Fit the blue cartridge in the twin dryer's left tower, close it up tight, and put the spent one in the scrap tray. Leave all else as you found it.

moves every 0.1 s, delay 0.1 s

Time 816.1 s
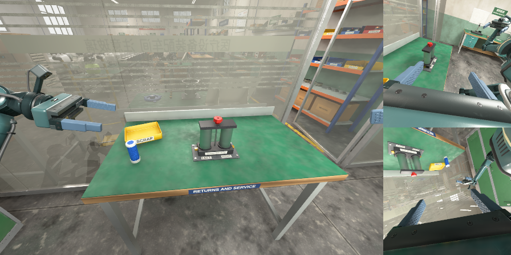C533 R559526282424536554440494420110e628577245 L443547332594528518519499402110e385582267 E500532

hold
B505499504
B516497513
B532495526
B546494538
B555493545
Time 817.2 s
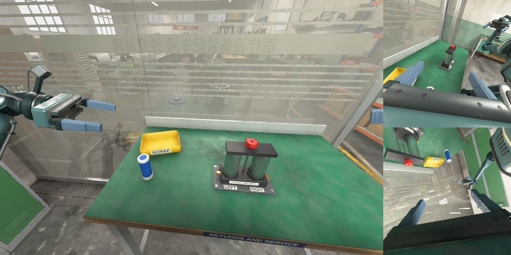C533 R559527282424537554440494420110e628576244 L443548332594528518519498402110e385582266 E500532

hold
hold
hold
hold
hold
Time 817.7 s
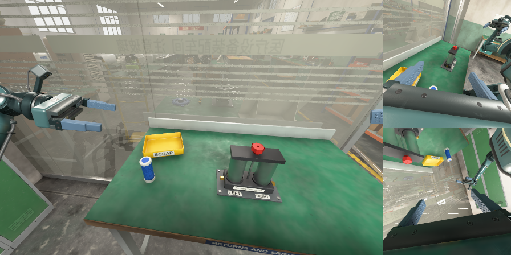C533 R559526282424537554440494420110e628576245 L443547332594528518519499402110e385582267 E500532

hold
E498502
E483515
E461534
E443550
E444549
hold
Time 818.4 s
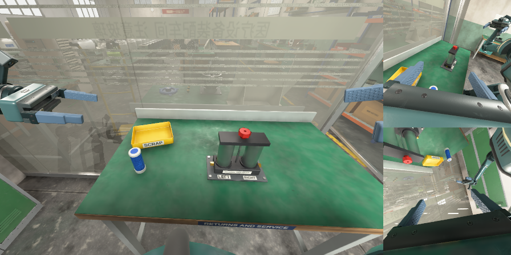C540 R549523291417537542453494412110e624573265 L427544323591528532534499406110e380579249 E491540

hold
hold
hold
hold
hold
hold
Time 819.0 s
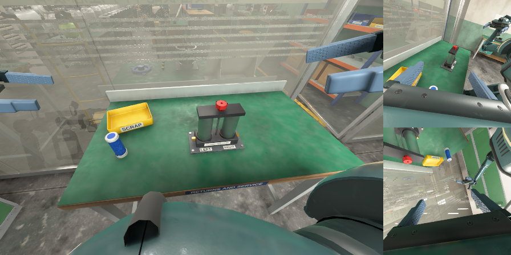C545 R543521296413537533462494408110e620571277 L418542316587528541543499410110e378577238 E486545

R498506507497502496460 L513504504499501503472
R495513514494503492460 L528508508498502507500
R493520521492505488460 L541512513496503511500
R491522524491505486465 L548514514496503512500
R490523526490506485500 L550516515496503513500
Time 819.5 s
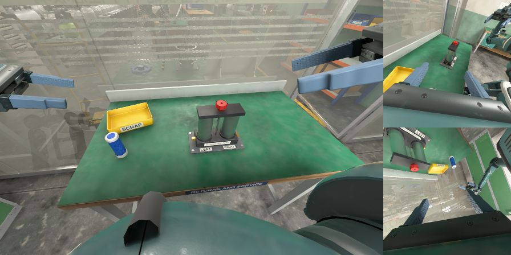C545 R540528304422553534456491411083e624562274 L433547320584541536540500408082e380575246 E486545

R491523526490506485500 L551516515495503513500
R492523526490506485500 L551515515495504513500
R492523526490506485500 L551515515495504513500
R491523525490506485500e493413487 L550515515496503513500
R491523525490506485500e480417498 L550515515496503513500
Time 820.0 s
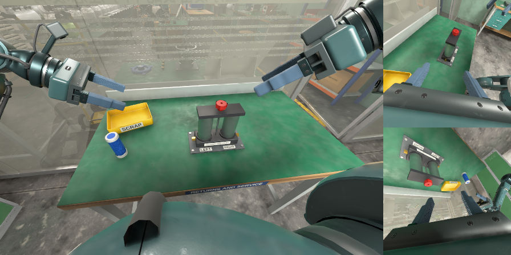C545 R536541317444577529443489418066e628525267 L460555329574562527533500406082e389569266 E486545

R491522525490506485500e470426510 L549515515496503513500
R492521525490506485500e463438519 L546514515496503513500
R492521524490506485500 L537511512497503510500
R491522524490506485500 L527508508497502507500
R491522525490506485500 L514504504499501504500
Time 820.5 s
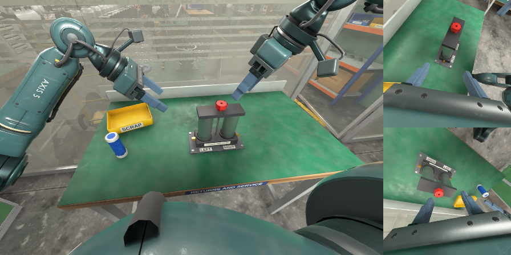C545 R532553330470594517432492427066e608494276 L481561335561577518528500404082e405562282 E486545

R491521524490506485500e455482536 L505501501
R492520523490506486500e460497540
R493519523491506486500e465507540
R495516519493505489500e472510533
R496512513494504492500e480511525
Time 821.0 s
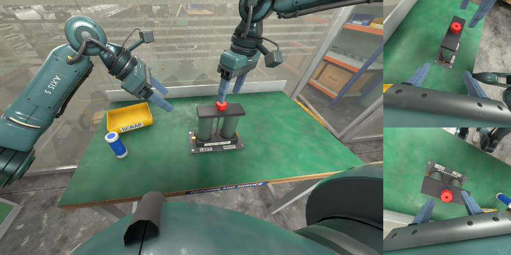C545 R528562341495600504424498435066e591491292 L482561336560578518528501404082e406561282 E486545

R498505506497502496500e490507513 L500500500
R499502502
hold
R500500500
R500500500500503500500
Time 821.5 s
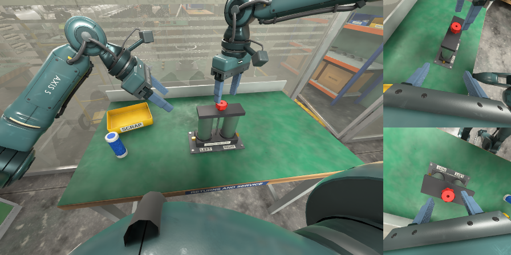C545 R527564344500600500423500437066e586494299 L482561336560578518528501404082e406562282 E486545

R501500500500518500500e505508504
R501499501500535500500e510516508
R501500501500544500500e509514507
R500500500500545500500e505509505
R499500499500545499500e501503501
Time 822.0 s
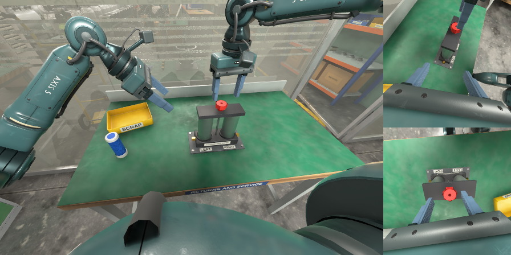C545 R527564344500600500401500488066e589499301 L482562336560578518528500404082e406562282 E486545

R500501500500543499490
R500504501500532500500e499500500
R499507501501520500500e503507504
R499511501500515500500e501508506
R498514502500516500500
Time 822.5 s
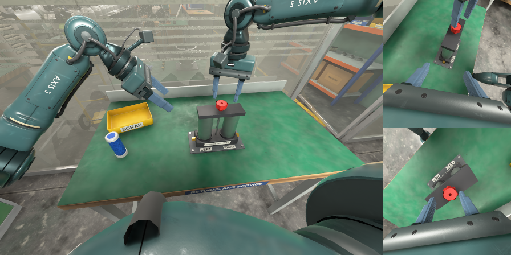C545 R527567344500600500408500539056e589500303 L482561336560578518528501404082e406562282 E486545

R497515502500517500500
R498515502500517500500
R498514502500516500500
R498513501500515500500
R498510501500512500500
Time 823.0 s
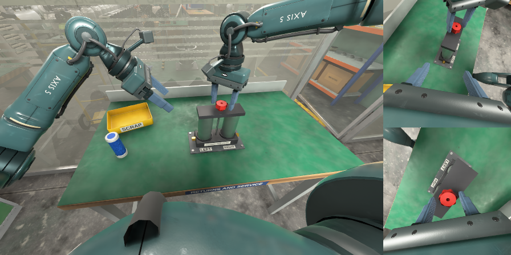C545 R525574345500600500424500565056e586500304 L482561336560578518528501404082e406562282 E486545

R499507501500509500500
hold
hold
hold
R500500500500500500473
hold
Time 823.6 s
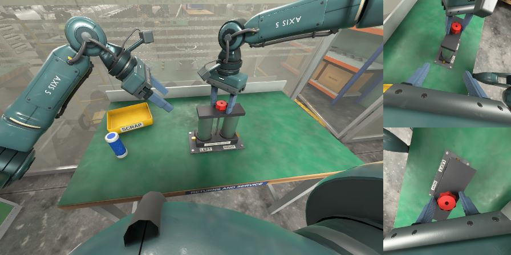C545 R525576345500600500429500571056e585500305 L482561336560578518528501404082e406562282 E486545

hold
hold
hold
hold
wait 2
R500500501500478500500e505507502
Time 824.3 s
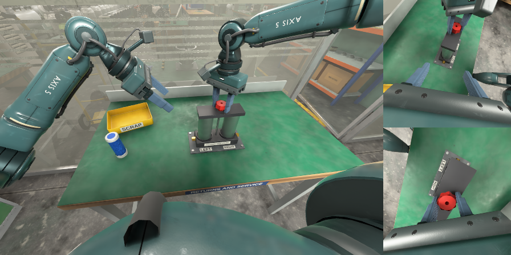C545 R525576345500600500429500571040e585500305 L482561336560578518528501404082e406562282 E486545

R500499501500455500500
R500499501500445500500
R500499501500444500500e507512504
R500499502500444500500
R500499502500444500500
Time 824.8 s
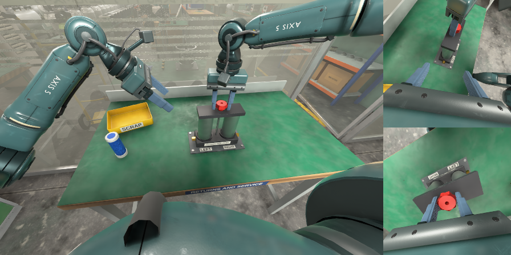C545 R525576345500600500401500488040e588506307 L482561336560578518528501404082e406562282 E486545

R500499502500444500500e504510503
R500499502500444500500
R500498502500444500500
R500498502500444500500e504509503
R500498502500445500500
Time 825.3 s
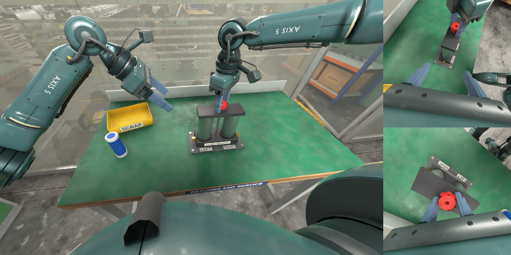C545 R525576345500600500448500415040e589509308 L482561336560578518528501404082e406561283 E486545

R500498501500444500500e500500500
R500498501499444500500
R500498501499444500500
R500498501499444500500e499498500
R500498501499444500500
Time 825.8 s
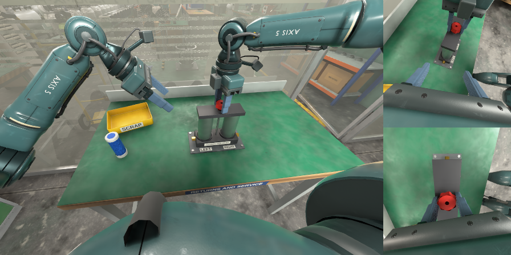C545 R525576345500600501543500410040e590511308 L482561336560578518528501404082e406562282 E486545

R500497501499444500500
R500497500499444500500e499498499
R500497500499443500500
R500497500500444500500
R500497500500444500500e498497500
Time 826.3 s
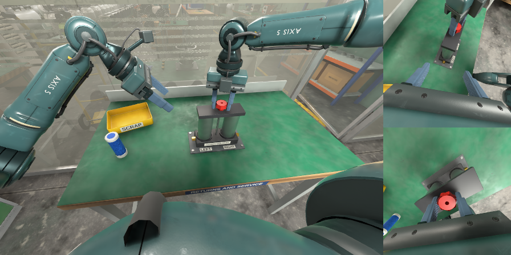C545 R525576345500600500600500498040e591511308 L482561336560578518528500404082e406561282 E486545

R500497500500448499500
R500497500500466500500
R500497500500486500500
hold
hold
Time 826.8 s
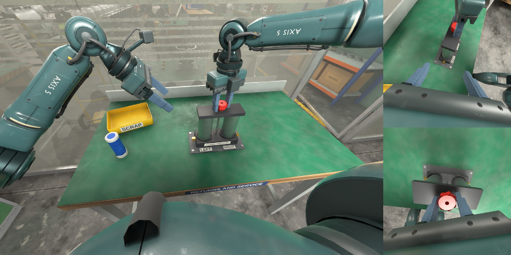C545 R525576345500600500589500546040e591511308 L482561336560578518528500404082e406562282 E486545

R500500500
hold
hold
hold
R500500500500500500512
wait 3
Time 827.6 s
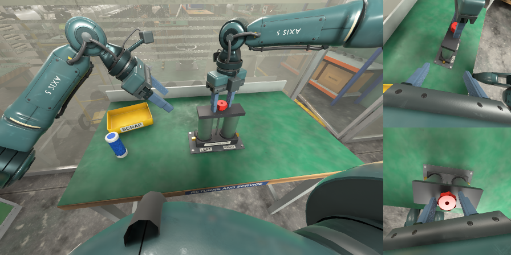C545 R525576345500600500589500546052e590511308 L482562336560578518528501404082e406562282 E486545

R500500499500502500500
R500499500500519500500
R500498501500540500500
R500498501500554500500
R499499501500558500500e496492498
R500500501500558500500
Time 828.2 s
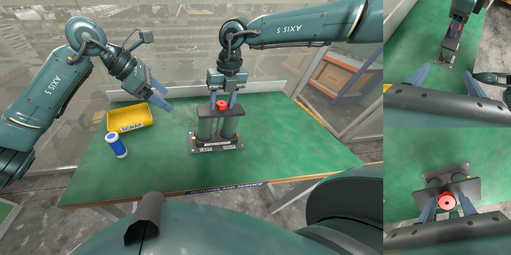C545 R525575345500600500600500490052e589507307 L482561336560578518528501404082e406562282 E486545

R500500500500558500500
R500500500500558500500
R500500499500558500500e495491497
R500500500500558500500
R500500499500557500500e496493497
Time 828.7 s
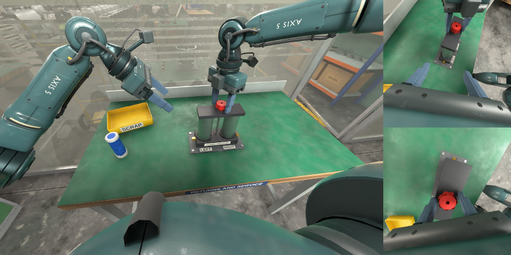C545 R525576345500600500542500409052e587502305 L482561336560578518528501404082e406562282 E486545

R500500500500557500500e498497499
R501501500500558500500e500500500
R501501500500558500500e501501500
R500500499500558500500e500500500
R500500499500558500500e500501501
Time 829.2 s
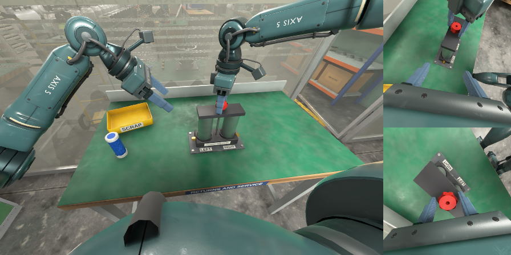C545 R525576345500600500444500417052e586501305 L482561336560578518528501404082e406562282 E486545

R500500500500558499500e500500500
R500500500500558499500e500501500
R499500500500558500500e500500500
R499500500501558500500e501500500
R500501499500558500500
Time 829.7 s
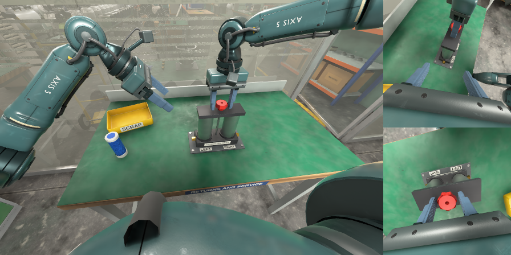C545 R525576345500600500400500507052e586501305 L482561336560578518528500404082e406562282 E486545

R500501499500558500500e500500500
R499500500500557500500e499500500
R500500500500558500500e501503501
R500499500500558500500
R500500500500558500500e495493498
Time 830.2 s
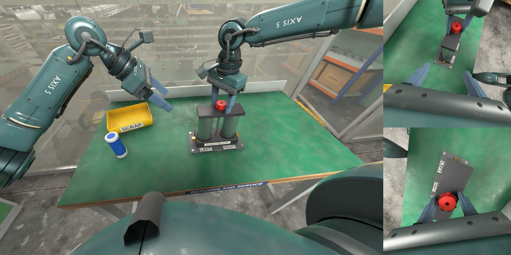C545 R525576345500600500445500584052e586501305 L482561336560578518528500404082e406562282 E486545

R499500500500556499500
R499501500500539499500
R499500501500518500500
R500500500
R501500500500500500477
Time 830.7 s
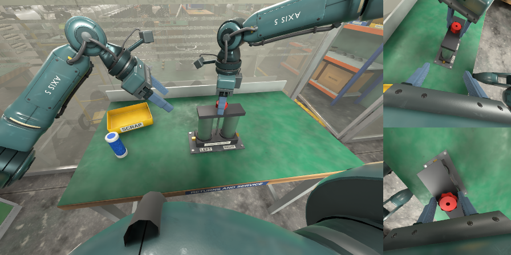C545 R525576345500600500519500598052e583497303 L482561336560578518528501404082e406562282 E486545

hold
hold
hold
R500500499500498500500
R500500499500481500500e505507503
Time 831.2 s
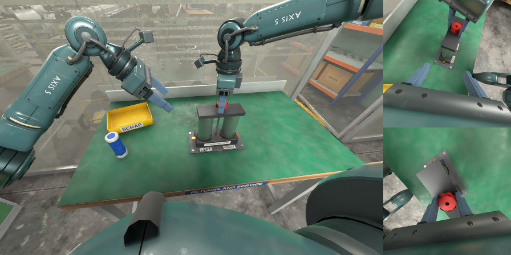C545 R525576345500600500519500598040e583497303 L482561336560578518528500404082e406562282 E486545

R500499499500459500500
R500499499500446500500
R501499499499442500500e509514505
R501499500499442500500
R501499500499442500500
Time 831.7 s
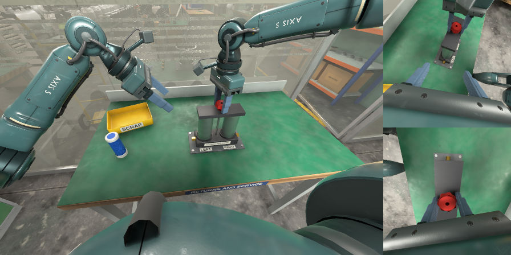C545 R525576345500600500444500583040e587503305 L482561336560578518528500404082e406562282 E486545

R501499500499442500500e506511504
R501499500499442500500
R501499501499442500500e505512504
R501499501500443500500
R501498501500442500500
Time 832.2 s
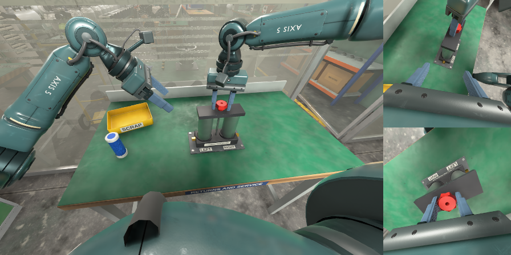C545 R525576345500600500400500494040e590509307 L482562336560578518528501404082e406562282 E486545

R501498502500442500500e503509503
R501498502500442500500
R501498502500442500500e499500500
R501498502500442500500
R500498502500442500500
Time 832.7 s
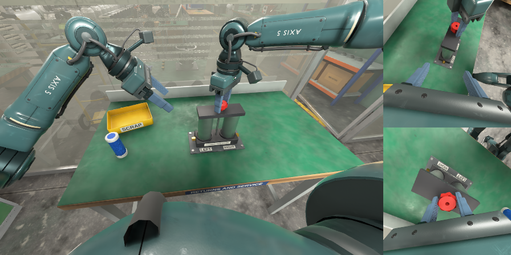C545 R525576345500600500445500416040e591511308 L482561336560578518528501404082e406562282 E486545

R500498502500442500500e499499501
R500498502500442500500
R500498501500442500500
R500497501500442500500e498498500
R499497501500442500500
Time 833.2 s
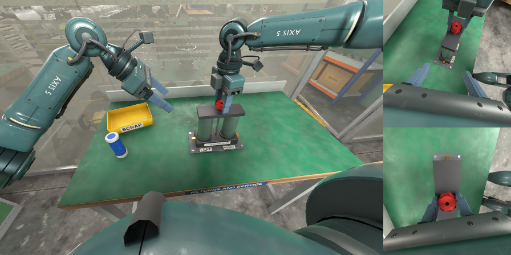C545 R525576345500600500544500410040e591512308 L482562336560578518528501404082e406562282 E486545

R499497501500442500500
R499497500500442500500e498498500
R500497500500442500500
R500497500500442500500
R500497500500443500500e498498500
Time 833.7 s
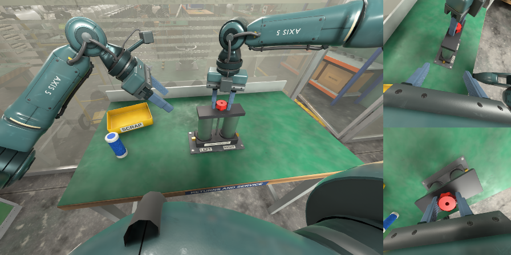C545 R525576345500600500600500502040e591512308 L482562336560578518528500404082e406562282 E486545

R500497500500461499500
R500497500500482499500
hold
hold
R500500500500500500500
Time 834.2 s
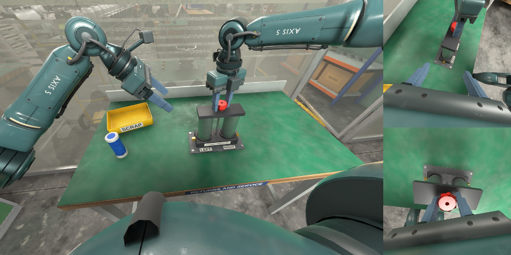C545 R525576345500600500588500547040e590511308 L482562336560578518528500404082e406562282 E486545

hold
hold
hold
R500500500500500500511
hold
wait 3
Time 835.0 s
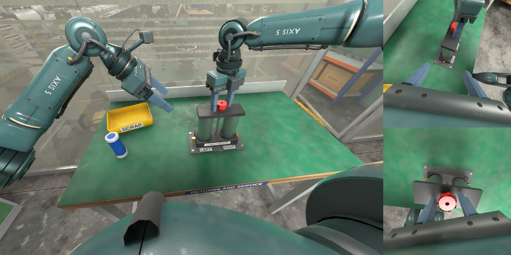C545 R525576345499600500588500547051e590511308 L482562336560578518528501404082e406562282 E486545

R500499499500515500500
R500498500500537499500
R500498500500552499500
R500499500500557500500e497492497
R500500500500558501500
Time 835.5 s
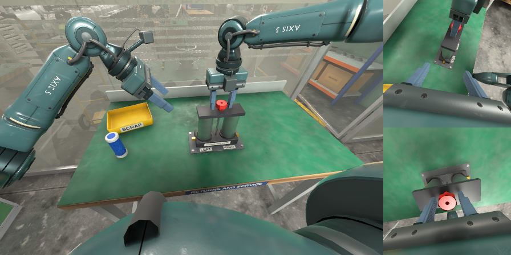C545 R525575345501600500600499494051e589507307 L482562336560578518528500404082e406562282 E486545

R500500500500558500500
R500500500500558500500
R500500499500558500500e496491497
R500500500500558500500
R500500500500558500500e497494498
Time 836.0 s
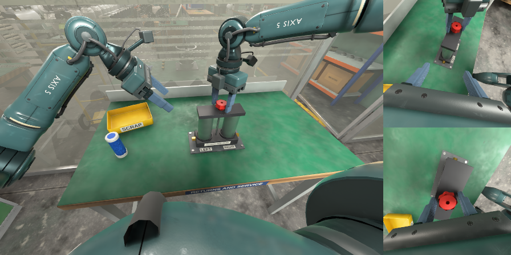C545 R525575345500600500546500411051e586502305 L482561336560578518528501404082e406562282 E486545

R500500500501558500500e499497499
R501501499500557500500e500498499
R501500500500558500500e500500499
R500500500500558500500e499499499
R500500500500558500500e501501500
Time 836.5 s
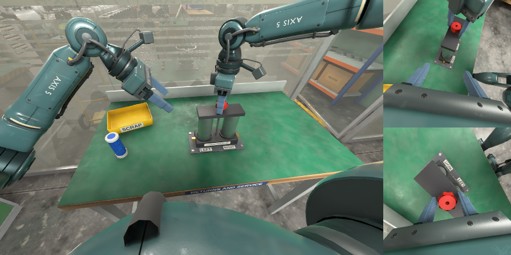C545 R525576345500600500456500410051e586501305 L482562336560578518528501404082e406562282 E486545

R500500499500558499500e500499500
R500501499500558499500e501502501
R500500500500558500500e500500500
R500500500500558500500e501501500
R500500500500558500500e499499500
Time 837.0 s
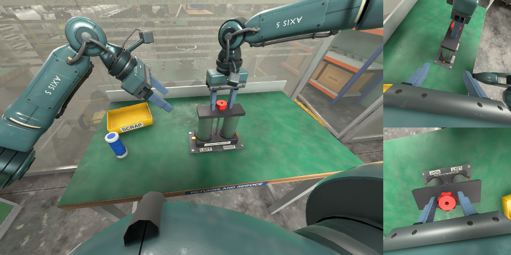C545 R525576345500600500400500503051e586501305 L482562336560578518528501404082e406562282 E486545

R499500500500558500500e500501501
R499500500501558499500e499499500
R500501500500558499500e500502501
R500500500500558500500
R499500500500558500500e495492497
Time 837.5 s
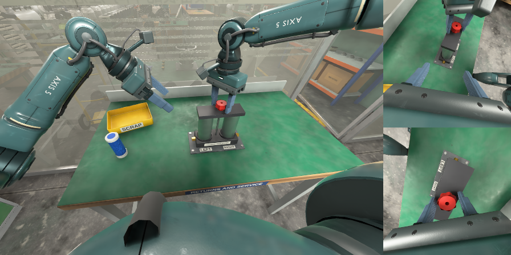C545 R525576345500600500442500582051e586501305 L482562336560578518528501404082e406562282 E486545

R499500500500557500500
R499501500500543500500
R500500500500521500500
hold
R500500500500500500477
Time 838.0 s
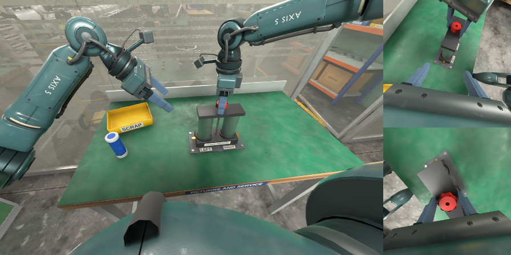C545 R525576345500600500519500598051e583497303 L482562336560578518528501404082e406562282 E486545

hold
hold
R500500499500500500500
hold
R500500499500486500500
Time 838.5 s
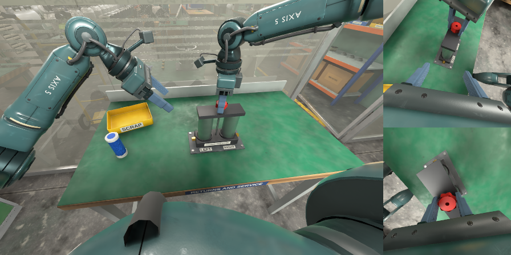C545 R525576345500600500519500598040e583497303 L482562336560578518528500404082e406562282 E486545

R500500499500463500500e507510504
R501499499500447500500
R501499499500442500500e510514505
R501499500500442500500
R501499500500443500500
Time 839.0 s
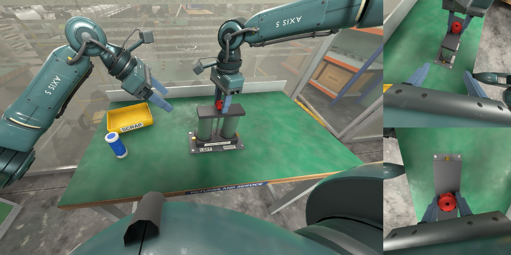C545 R525576345500600500448500585040e587503305 L482562336560578518528500404082e406562282 E486545

R502499501500442500500e507513504
R502499501500442500500
R502499501500442500500
R502499502500442500500e504510503
R501498502500442500500
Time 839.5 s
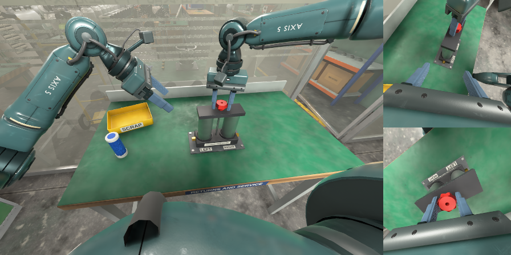C545 R525576344500600500400500509040e589507307 L482562336560578518528501404082e406562282 E486545

R501498502500443500500e503511504
R501498502500443500500
R501498502500442500500e499500501
R500498502500442500500
R500498502500442500500
